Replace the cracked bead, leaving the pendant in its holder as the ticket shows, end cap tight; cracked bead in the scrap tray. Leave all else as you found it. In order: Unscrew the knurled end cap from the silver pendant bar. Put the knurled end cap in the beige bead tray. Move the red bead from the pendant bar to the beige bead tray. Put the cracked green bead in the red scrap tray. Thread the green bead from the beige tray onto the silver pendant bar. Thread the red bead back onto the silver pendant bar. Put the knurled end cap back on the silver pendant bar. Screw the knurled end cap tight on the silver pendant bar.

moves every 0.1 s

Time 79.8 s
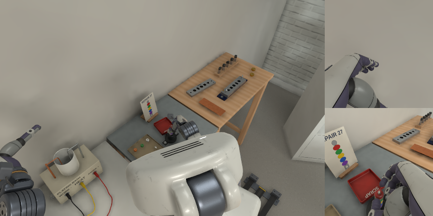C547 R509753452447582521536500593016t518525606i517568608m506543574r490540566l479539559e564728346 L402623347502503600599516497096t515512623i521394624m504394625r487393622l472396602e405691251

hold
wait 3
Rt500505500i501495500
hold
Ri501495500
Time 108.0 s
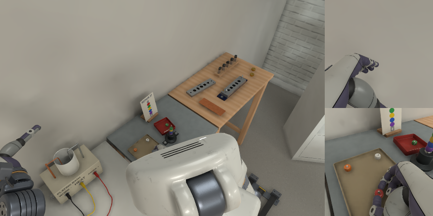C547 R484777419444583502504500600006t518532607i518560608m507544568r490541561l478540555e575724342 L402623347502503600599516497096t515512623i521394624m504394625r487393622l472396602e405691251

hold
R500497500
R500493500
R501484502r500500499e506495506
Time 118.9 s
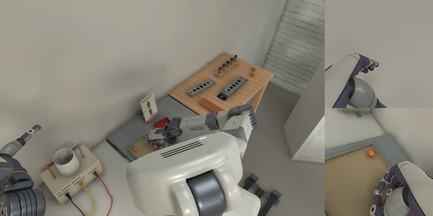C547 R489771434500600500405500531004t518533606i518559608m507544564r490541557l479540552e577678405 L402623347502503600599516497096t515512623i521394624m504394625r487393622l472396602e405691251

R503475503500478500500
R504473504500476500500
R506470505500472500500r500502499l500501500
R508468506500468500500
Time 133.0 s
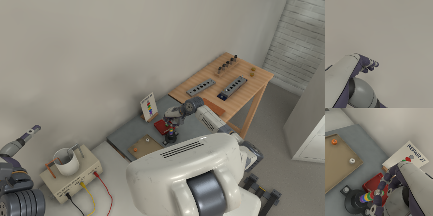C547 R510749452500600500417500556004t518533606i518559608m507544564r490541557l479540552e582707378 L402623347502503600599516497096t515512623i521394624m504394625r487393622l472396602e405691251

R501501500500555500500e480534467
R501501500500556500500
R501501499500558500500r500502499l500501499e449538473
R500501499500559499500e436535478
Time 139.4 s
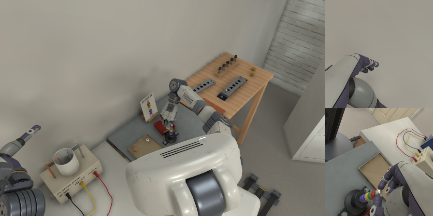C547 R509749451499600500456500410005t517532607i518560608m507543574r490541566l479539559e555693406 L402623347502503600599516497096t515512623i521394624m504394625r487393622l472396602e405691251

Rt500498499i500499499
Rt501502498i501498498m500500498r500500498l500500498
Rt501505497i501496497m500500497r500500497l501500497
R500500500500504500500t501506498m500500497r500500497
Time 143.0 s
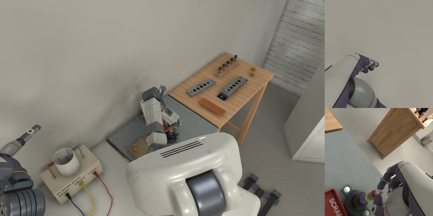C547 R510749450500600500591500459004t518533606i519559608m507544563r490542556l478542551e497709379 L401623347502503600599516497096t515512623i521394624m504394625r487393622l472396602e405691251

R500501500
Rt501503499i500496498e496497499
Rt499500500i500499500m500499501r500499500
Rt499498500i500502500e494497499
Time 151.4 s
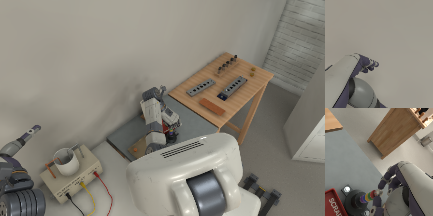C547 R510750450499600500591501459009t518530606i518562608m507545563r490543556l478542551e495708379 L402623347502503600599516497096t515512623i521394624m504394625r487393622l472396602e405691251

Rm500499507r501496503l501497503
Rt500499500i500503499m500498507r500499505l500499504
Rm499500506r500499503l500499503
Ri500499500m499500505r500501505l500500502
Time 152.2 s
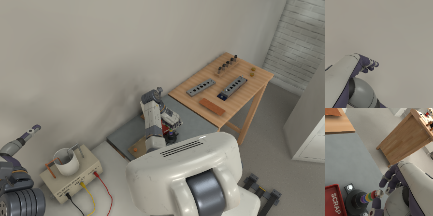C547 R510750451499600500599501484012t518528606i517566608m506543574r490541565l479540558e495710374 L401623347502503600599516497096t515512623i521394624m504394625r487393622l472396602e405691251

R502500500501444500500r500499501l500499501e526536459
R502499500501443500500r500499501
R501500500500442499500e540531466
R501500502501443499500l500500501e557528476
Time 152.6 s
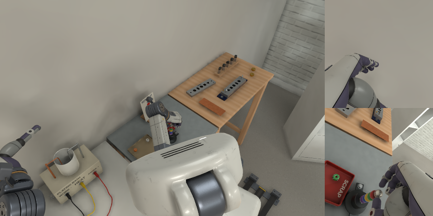C547 R510750451500600500581500558012t518528606i517566608m506543574r490540566l478539559e507724360 L402623347502503600599516497096t515512623i521394624m504394625r487393622l472396602e405691251

R501500503501443500500e586525491
R502500502500443500500e604514504
R501501500499443500500e595502507
R501501500499443501500
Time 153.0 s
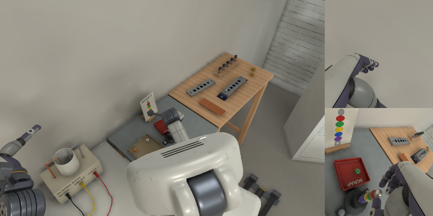C547 R510750451501600500517500599012t518528606i517566608m506543574r490540566l478539560e541730359 L402622347502503600599516497096t515512623i521394624m504394625r487393622l472396602e405691251

R499500501500443501500
R499500502500443501500
R499500502500443501500
R501499503500443501500
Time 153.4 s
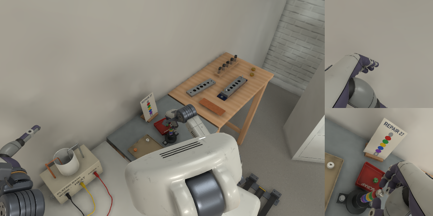C547 R509750451501600500443500582012t518528606i517566608m506543574r490540566l478539560e565723364 L401623347502503600599516497096t515512623i521394624m504394625r487393622l472396602e405691251

R501499503500443501500e536467536
R501499503499443501500
R500499502499443501500e506471542
R499499502499443501500
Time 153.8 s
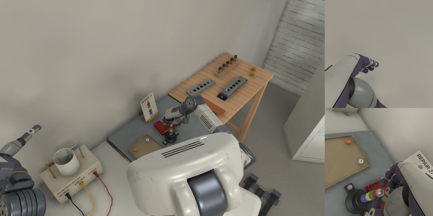C547 R509750451500600500402500518012t518528606i517566608m506543574r490540566l478539560e576710379 L402623347502503600599516497096t515512623i521394624m504394625r487393622l472396602e405691251

R498499502500443501500
R500499502500443501500
R501499501500443500500
R500499500500443500500
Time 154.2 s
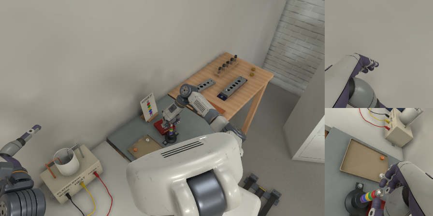C547 R509750451500600500417500444012t518528606i517566608m506543574r490540566l478539560e567700396 L402623347502503600599516497096t515512623i521394624m504394625r487393622l472396602e405691251

R500498499500443500500
R500498500500455500500
R500498500500475500500
hold
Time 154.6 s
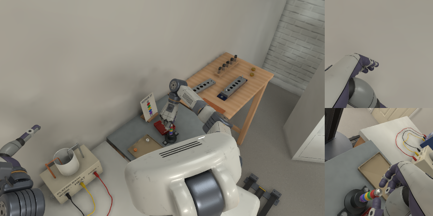C547 R509750451499600500455500410012t518528606i517566608m506543574r490540566l478539560e555694405 L401623347502503600599515497096t515512623i521394624m504394625r487393622l472396602e405691251

hold
hold
Rt500505500i501495500
hold
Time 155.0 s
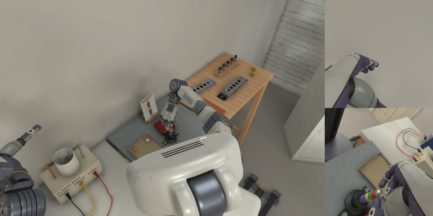C547 R509750451499600500455500411009t518530606i518564608m506543574r490540566l478539560e555694405 L402623347502503600599516497096t515512623i521394624m504394625r487393622l472396602e405691251

Ri501495500
Rt500502500i500495500
R501500500i500495500
Rt500498499i500499499
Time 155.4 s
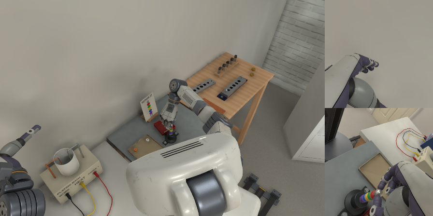C547 R509750451499600500455500411005t518532607i518559608m506543574r490540566l478539560e555694405 L402623347502503600599516497096t515512623i521394624m504394625r487393622l472396602e405691251

Rt500502498i500497498m500500499r500500498l501500499
Rt501505497i501495497m500500497r500500497l501500497
R500500500500504500500t501506498i501495497r500500497
R500500500500522500500t500506498i501493497m500500497r500500497l501500497
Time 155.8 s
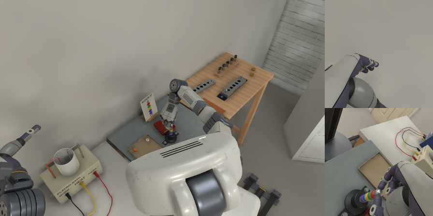C547 R509750451499600500451500413004t518533606i518559607m506543571r490540563l479539557e555694405 L401623347502503600599516497096t515512623i521394624m504394625r487393622l472396602e405691251

R500501501500542500500t500506498m500500497r500500497
R501500501500555500500m500500497r500500497l500500498e538521469
R502500501500559500500m500500497r500500497l500500498
R502501501500559500500
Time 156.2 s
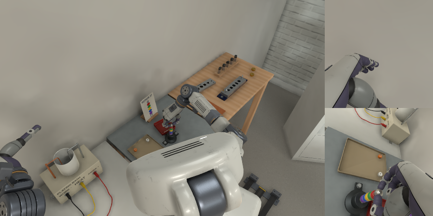C547 R509750451500600500406500467003t518533606i518559608m506543567r490540559l479539554e568701395 L402623347502503600599516497096t515512623i521394624m504394625r487393622l472396602e405691251

R501501501500558501500m500500497r500501497l500501498
R501501501500557501500
R502501500500555500500e511525459
R501501500500553500500m500501498r499501499l500501499
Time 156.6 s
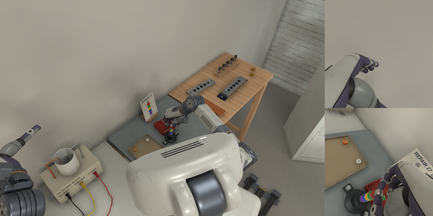C547 R510750452500600500409500540003t518533606i518559608m506543565r490541557l479540552e577709379 L402623347502503600599516497096t515512623i521394624m504394625r487393622l472396602e405691251

R501501500500553500500
R501501500500554500500e477530467
R500501499500556500500m500501499r500502499l500501499
R500501499500557500500
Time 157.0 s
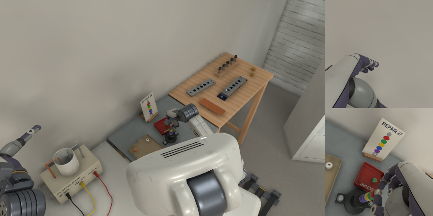C547 R510750452499600500460499592004t518533606i518559608m506545563r490543556l478542551e569721366 L402623347502503600599516497096t515512623i521394624m504394625r487393622l472396602e405691251

R500501499499558500500
R499501499499559499500
R499501498499559499500
R498501498499559499500
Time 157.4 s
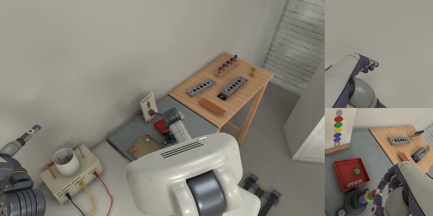C547 R511750451499600501537500593004t518533606i518559608m506545563r490543556l478542551e546729360 L402623347502503600599516497096t515512623i521394624m504394625r487393622l472396602e405691251

R498501498499559499500
R497500498499558499500e438489518
R498500499499558499500
R498500499498558500500
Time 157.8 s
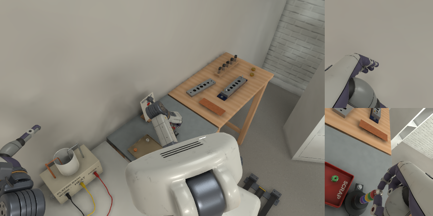C547 R511750451499600501592500539004t518533606i518559608m506545563r490543556l478542551e522726365 L402623347502503600599516497096t515512623i521394624m504394625r487393622l472396602e405691251

R498500499498559500500
R497500500499559500500e443462531
R497500500499555500500e443456529
R496500499499536500500i501492496
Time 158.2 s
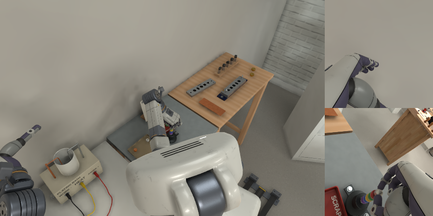C547 R510750451499600501593501464004t518533606i518559608m506545563r490543556l478542551e500713376 L402623347502503600599516497096t515512623i521394624m504394625r487393622l472396602e405691251

R497500498
hold
hold
hold
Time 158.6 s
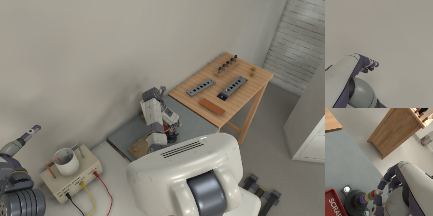C547 R510750450500600500591501459004t518533606i518559608m506545563r490543556l478542551e497709379 L402623347502503600599516497096t515512623i521394624m504394625r487393622l472396602e405691251

hold
Rt500503499i501496498e496497500
Rt499500500i500499500
Rt500498501i500502500e494496500
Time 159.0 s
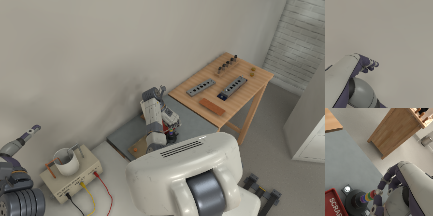C547 R510750450500600500591501459005t517533606i518560609m506545563r490543556l478542551e496708378 L401623347502503600599516497096t515512623i521394624m504394625r487393622l472396602e405691251

R500501500t500496500i499504499
Rt500494500i499507499m500499503r500499502l500499501
Rt500495500m500499506r500500504l501498505
Rt500498500i500503500r500499504l500499503
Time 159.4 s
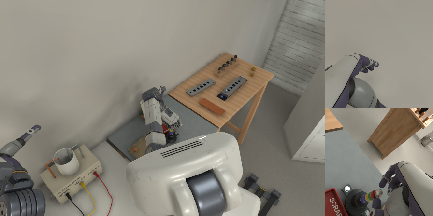C547 R510750450499600500591501459014t517527606i517567608m506544567r490543559l478540554e495708378 L402623347502503600599516497096t515512623i521394624m504394625r487393622l472396602e405691251

Rm500500506r500497504l501499505
Rt500501500i500499500m500500505r500498504l501499504
Rm500499505r500499505e496498500
R501500500500488500500l500500502
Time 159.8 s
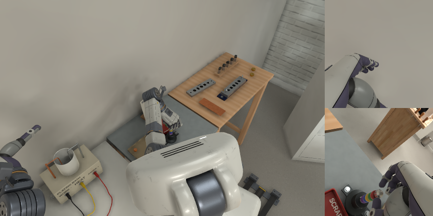C547 R510750450499600500591501459013t517528606i517566608m506543573r490540564l479539558e495708378 L402623347502503600599516497096t515512623i521394624m504394625r487393622l472396602e405691251

R501500500500468500500
R502501500500450500500r500500501l500500501
R501500500500443500500e526536459
R501500500501442500500
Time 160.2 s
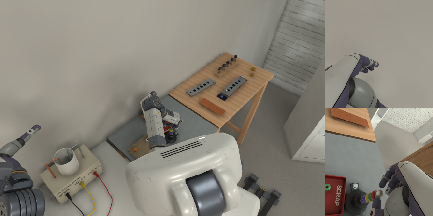C547 R510750451499600500597501523012t517528606i517566608m506543574r490540566l479539559e500718366 L401623347502503600599516497096t515512623i521394624m504394625r487393622l472396602e405691251

R501500500501442500500e542531466
R502500502501443500500e565529478
R502500503501443499500e594523494
R501501502500442500500e603512504
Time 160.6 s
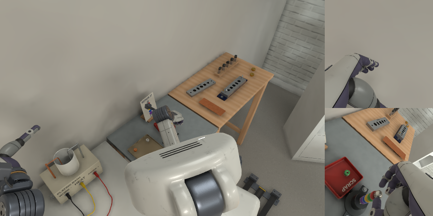C547 R510750451500600501553499585012t517528606i517566608m506543574r490540566l479539559e524729358 L401623347502503600599515497096t515512623i521394624m504394625r487393622l472396602e405691251

R500501500499441500500
R500500500499441501500
R499499501500443501500e566487510
R499499502500443501500
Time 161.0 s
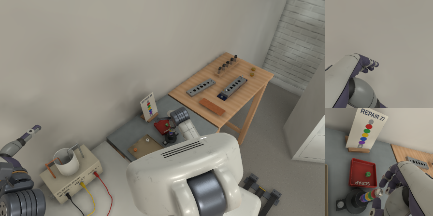C547 R510750451501600500477500597012t517528606i517566608m506543574r490540566l479539559e555728360 L402623347502503600599516497096t515512623i521394624m504394625r487393622l472396602e405691251

R500500503500443501500
R501500503500443501500
R501499503500443502500e533467535
R501498503500454502500
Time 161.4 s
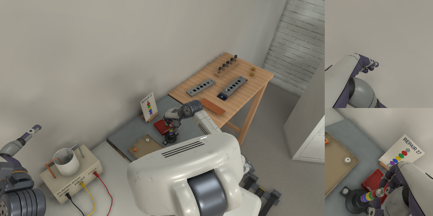C547 R510750451500600501415500553012t517528606i517566608m506543574r490540566l479539559e574716371 L402622347502503600599516497096t515512623i521394624m504394625r487393622l472396602e405691251

R500498503500475502500
hold
hold
hold
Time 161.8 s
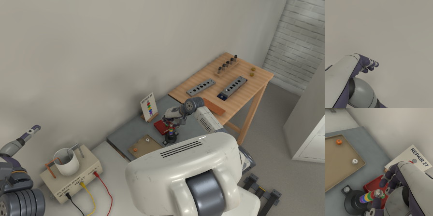C547 R509750452499600501409499541012t517528606i517566608m506543574r490540566l479539559e576713376 L401623347502503600599516497096t515512623i521394624m504394625r487393622l472396602e405691251

hold
hold
Rt500505500i500495500
hold
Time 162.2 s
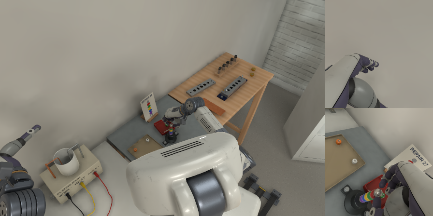C547 R510750452499600500409499541009t517530607i518564608m506543574r490540566l479539559e575713376 L402623347502503600599516497096t515512623i521394624m504394625r487393622l472396602e405691251

Ri500495500
Ri500495500
Rt500501500i501495500
Rt500499499i500498499
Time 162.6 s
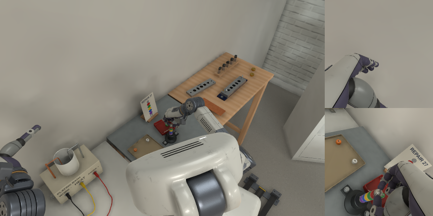C547 R510750452499600500409499542005t517532607i518559609m506543574r490540566l479539559e575713376 L402623347502503600599516497096t515512623i521394624m504394625r487393622l472396602e405691251

Rt501504497i501496497m500501498r500500498l500500498
Rt501509495i501492495m500500497r500500497
R501500500500511499500i502492495m500500497r500500497l501500497
R501500499499531499500t501510496i502489495m500500497r500500497
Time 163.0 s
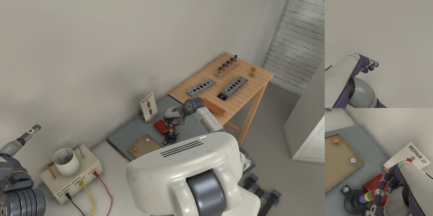C547 R510750452500600500413500550003t518533605i519559607m506543571r490540563l479539557e575713375 L402623347502503600599516497096t515512623i521394624m504394625r487393622l472396602e405691251

R501500499499548500500m500500497r500500497l501501498e482526470
R501500498500556500500m500500497r500500497l501501498
R501500499500558500500t501510495m500500497r500500497l500500498
R501501499500559499500m500500497l500500498
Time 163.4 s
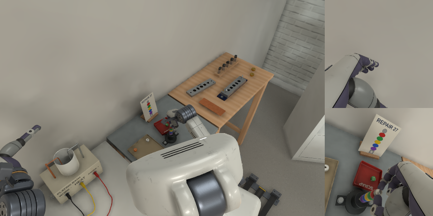C547 R510750452499600500470500595003t518533606i518559608m506543567r490540559l479540554e565723364 L402623347502503600599516497096t515512623i521394624m504394625r487393622l472396602e405691251

R500501499500559499500m500500497r500501497l500500498
R500500498499558499500
R499501498499559499500m500501498l500501498e437505502
R499501498499559499500e446497513
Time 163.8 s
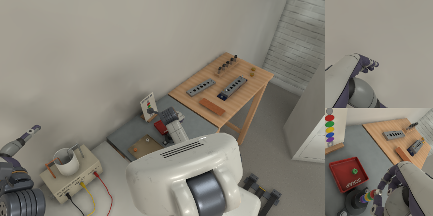C547 R510750451499600500547501588003t518533606i518559608m506544564r490541557l478541552e541729360 L402623347502503600599516497096t515512623i521394624m504394625r487393622l472396602e405691251

R499500498499558499500m500501498r499501499
R499500499499559499500
R498500499499559499500
R498500499499559499500r500502499l500501500
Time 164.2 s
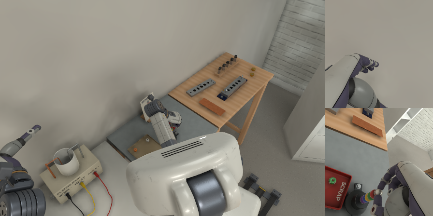C547 R510750451499600501596501529004t517533606i518559608m506545562r490542556l478541551e520725367 L402623347502503600599516497096t515512623i521394624m504394625r487393622l472396602e405691251

R499500499499559500500e445468529
R499500500499559500500e440458529
R497500499499546500500e449460524
R496500498499525500500
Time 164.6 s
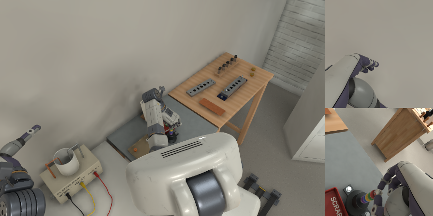C547 R510750451499600501592501461004t517533606i518559608m506545562r490543556l478542551e498711378 L401623347502503600599516497096t515512623i521394624m504394625r487393622l472396602e405691251

hold
hold
hold
Rt502507496i502491495
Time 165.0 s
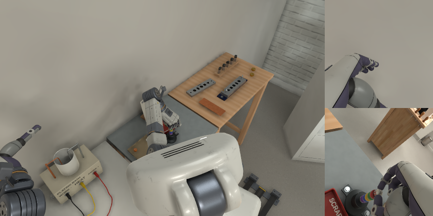C547 R510750450499600500591501459004t517533606i518559608m506545562r490543556l478542551e496709378 L402623347502503600599516497096t515512623i521394624m504394625r487393622l472396602e405691251

R500499501t501503499i501497499
Rt500499500i500501500
Rt500497500i499503500
Rt500495500i499505500
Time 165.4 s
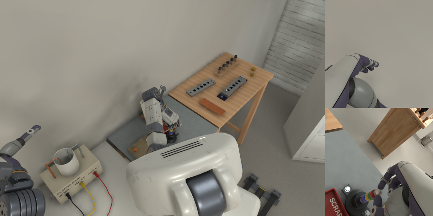C547 R510750450499600500591501459007t517531606i518561608m506545562r490543556l478542551e496709379 L402623347502503600599516497096t515512623i521394624m504394625r487393622l472396602e405691251

Rt500492500i499509499m500499505r500498504l501498503
Rt500495500i499507499m500499506l500499503
Ri499503500m500500506r500498507l500499504
R500495500t500492501i499509500m500500506r500500504l500499502e495496500
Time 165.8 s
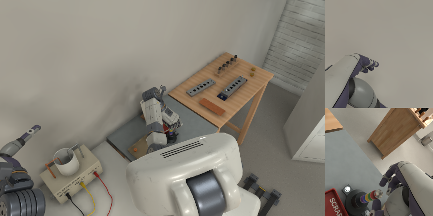C547 R510750450499600500591501459017t517525606i517569608m506544569r490541562l478541555e496709379 L402623347502503600599516497096t515512623i521394624m504394625r487393622l472396602e405691251

R500487499t498486509i499515511m500500506r500500504l500500502e489493499
R499482499499496498500t497485511i499513510r500500502l501498503e486492497
R498484499498491496500r500500502e487495494
R497487498498486494500i499504502r500500502l501499503e486497489
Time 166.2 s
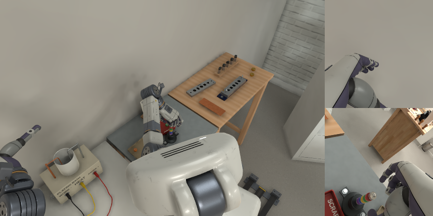C547 R509743450502600499594497466040t514509617i516584618m506544574r490541565l479539558e492706378 L402623347502503600599516497096t515512623i521394624m504394625r487393622l472396602e405691251

R496488496498483493500t500498501e485499483
R495487495498482492500t501499501r500499501e489503481
R495487494499481492500
R495488494500481492500e505515480
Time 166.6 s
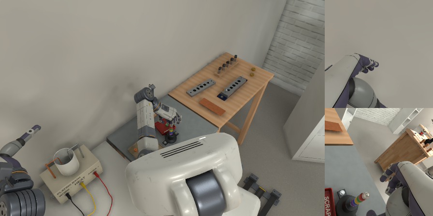C547 R508738448513599499599487490043t515508618i515586619m506544574r490540566l479539560e488707371 L401623347502503600599516497096t515512623i521394624m504394625r487393622l472396602e405691251

R494488493500481492500e515521482
R494489492500481492500e520522484
R494490492500481492500e521522483
R494489491501481492500e521520483
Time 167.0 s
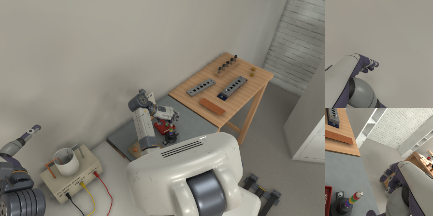C547 R506734445523597504596476516043t515507619i515586619m506544574r490540566l479539560e494716364 L402623347502503600599516497096t515512623i521394624m504394625r487393622l472396602e405691251

R494489491502481492500e522519484
R494489491502481492500e523518484
R494490491503481492500e524516484
R494490490503481493500e526516485
